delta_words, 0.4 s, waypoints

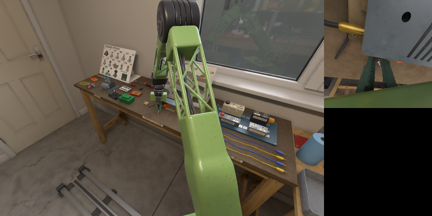R -24 653 803, -1 98 -19, 100 0 -5, 16. Head -12 38. Camera 652, 0 61 79, 100 0 0

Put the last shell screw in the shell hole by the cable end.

R down 2 tipaway 0 close 8 E499500
